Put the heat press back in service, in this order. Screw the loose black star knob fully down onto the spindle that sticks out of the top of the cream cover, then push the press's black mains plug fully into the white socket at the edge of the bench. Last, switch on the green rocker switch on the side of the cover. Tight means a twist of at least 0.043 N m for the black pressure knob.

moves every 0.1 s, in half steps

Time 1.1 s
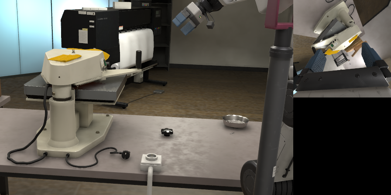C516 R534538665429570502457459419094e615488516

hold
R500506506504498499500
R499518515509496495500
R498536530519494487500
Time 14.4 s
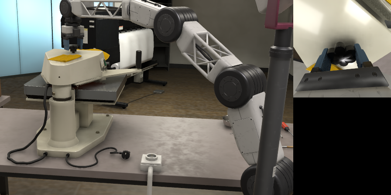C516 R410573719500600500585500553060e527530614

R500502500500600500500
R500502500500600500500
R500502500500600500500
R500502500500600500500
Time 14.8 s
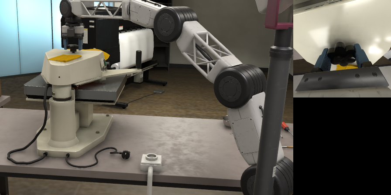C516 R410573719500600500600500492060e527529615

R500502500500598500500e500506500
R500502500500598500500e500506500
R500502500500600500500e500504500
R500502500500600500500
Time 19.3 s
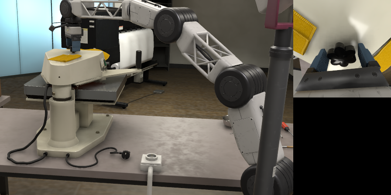C516 R410573719500600500452500588076e527530615

R500498500500398500500
R500500500500400500500
R500500500500400500500
R500500500500406500500
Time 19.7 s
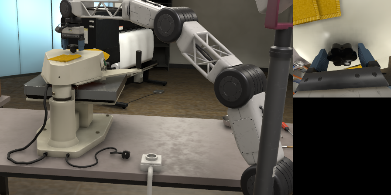C516 R410573719500600500406500534076e527530615

R500500500500438500500
hold
hold
hold
R500500500500500500480
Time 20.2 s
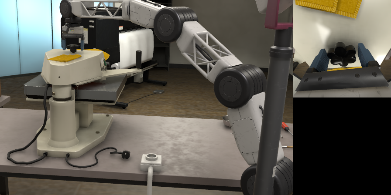C516 R410573719500600500400500498076e527530615

hold
hold
hold
hold
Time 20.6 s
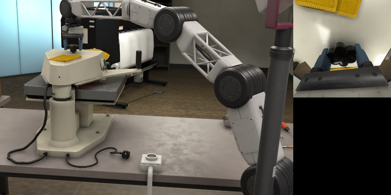C516 R410573719500600500400500498061e526530615

hold
R500500500500522500500
R500500500500560500492
R500500500500590500500
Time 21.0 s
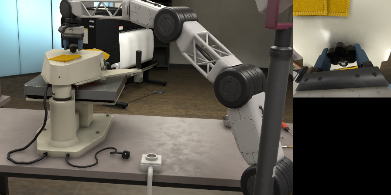C516 R410573719500600500403500526060e527529615

R500500500500600500500
R500500500500602500504
R500500500500602500500e499506498
R500500500500600500500
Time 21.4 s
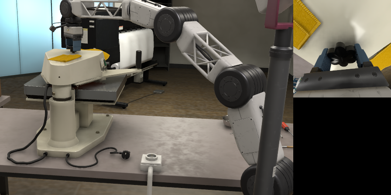C516 R410573719500600500445500584060e527530615

R500500500502600499500
R500500500502600499500
R500500500500602500500
R500500500500602500500
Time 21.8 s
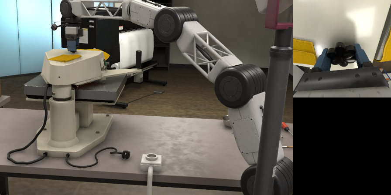C516 R410573719500600500515500599060e527530614

R500500500500600500500
R500500500500600500500
R500500500500602500500
R500500500500602500500
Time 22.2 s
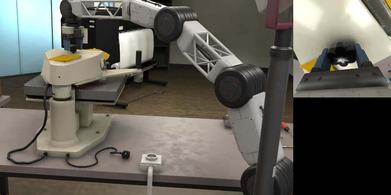C516 R410573719500600500577500564060e527529614

R500500500499600498500
R500500500499600498500
R500500500500600500500e498508501
R500500500500602500500
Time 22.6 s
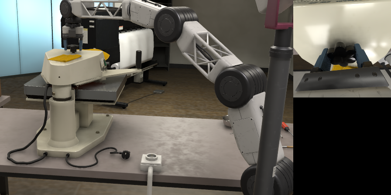C516 R410573719500600500600500498060e527530614

R500500500500602500500
R500500500500600500500
R500500500500600500500
R500500500500602500500
